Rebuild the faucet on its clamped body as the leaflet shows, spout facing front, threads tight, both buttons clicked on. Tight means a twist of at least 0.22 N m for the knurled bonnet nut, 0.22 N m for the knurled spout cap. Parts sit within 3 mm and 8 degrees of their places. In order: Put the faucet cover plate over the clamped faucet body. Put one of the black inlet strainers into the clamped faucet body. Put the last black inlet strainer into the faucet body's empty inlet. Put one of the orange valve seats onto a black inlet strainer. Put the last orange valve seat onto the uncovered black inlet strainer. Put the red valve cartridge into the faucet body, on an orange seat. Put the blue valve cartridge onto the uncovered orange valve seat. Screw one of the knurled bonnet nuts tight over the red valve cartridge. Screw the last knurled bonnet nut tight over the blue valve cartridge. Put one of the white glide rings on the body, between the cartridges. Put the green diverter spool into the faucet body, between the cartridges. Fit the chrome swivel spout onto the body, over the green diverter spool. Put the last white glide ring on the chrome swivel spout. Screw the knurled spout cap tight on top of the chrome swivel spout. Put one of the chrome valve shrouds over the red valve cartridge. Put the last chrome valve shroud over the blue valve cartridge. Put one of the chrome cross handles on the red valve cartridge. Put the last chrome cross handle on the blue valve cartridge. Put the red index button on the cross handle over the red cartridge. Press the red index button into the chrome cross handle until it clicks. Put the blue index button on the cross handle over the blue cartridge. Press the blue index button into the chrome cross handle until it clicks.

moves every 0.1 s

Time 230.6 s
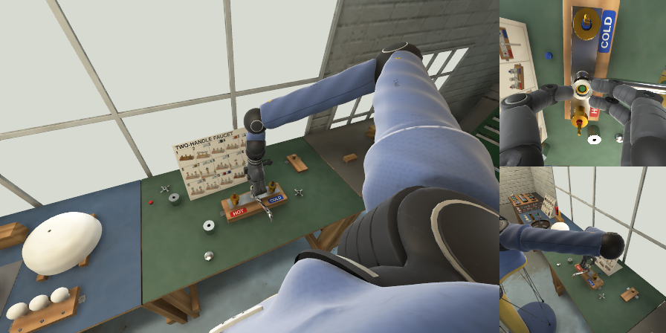C546 R504683388500600500538500407024t500474659i515521660m485521660e601548390

R500507499e503511499
R500505499
R500503498
hold
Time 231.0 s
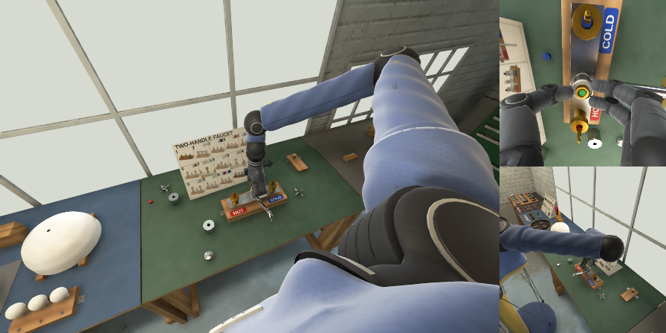C546 R504685388500600500538500407024t500474659i515521660m485521660e601551389

hold
Ri500497499m500498500
Rt500501500i500499500m500499500
Rt500499500i500501500m500501500
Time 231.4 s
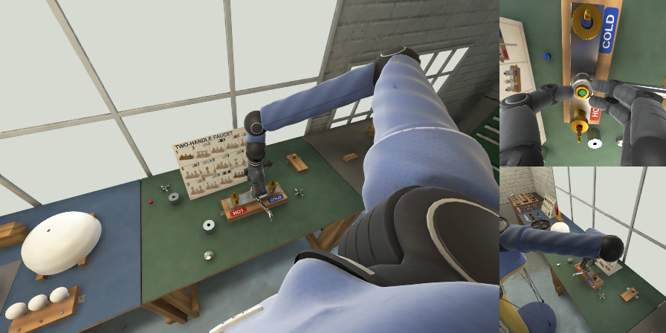C546 R504685388500600500538500407025t500474659i515521661m485521660e601551390

Rt500497500i500502500m500502500
Rt500496500i500504500m500504500
Rt500495500i500508500m500508500
hold
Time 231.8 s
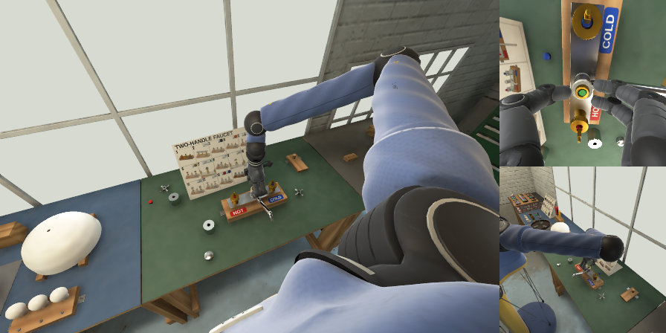C546 R504685388500600500538500407035t500469659i515527661m485527660e601551390

hold
hold
hold
Rt500501500
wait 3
R499489498t500497500i500503500m500503500
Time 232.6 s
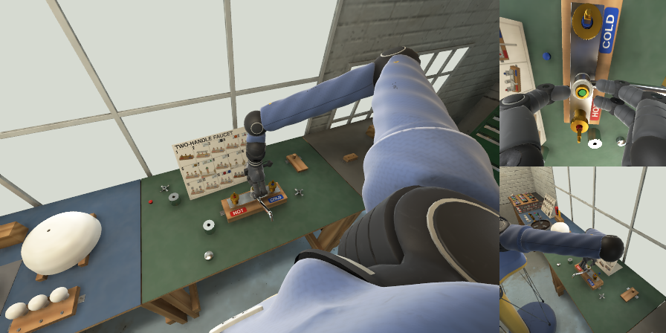C546 R504685388500600500538500407038t500469659i515530661m485530660e601551390

R498478496
R494469490500497500500
R488467481500493500500
R479479470500489499500e480491508
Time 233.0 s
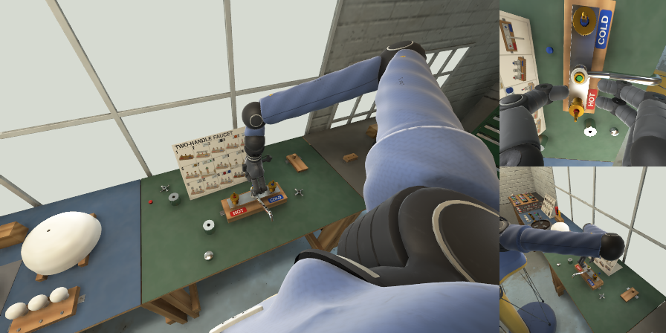C546 R501674384499600500542501409044t500466659i515533661m485532660e601547389

R472496461500485499500e467496514
R468511455500483499500e458504517
R467518452500482500500e451509517
R468521451500481500500e446512516
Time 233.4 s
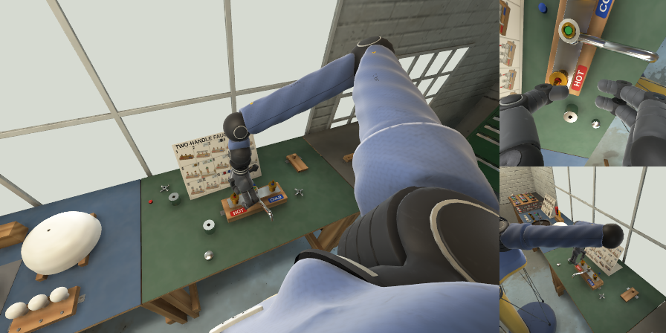C546 R489677366500600501563500423044t500466659i515533661m485532660e581547397

R467520450499481500500
R467520450499481500500
R468521451500481501500e441521507
R468520452500482501500e440521504
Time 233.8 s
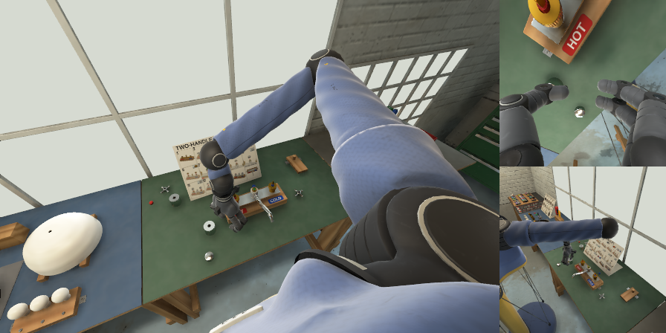C546 R474688345500600500583500444044t500466659i515533661m485532660e552555402

R468519452500482500500e438524501
R468519453500482500500e437523497
R471521456499484500500e444525493
R477519465499487501500e458522491
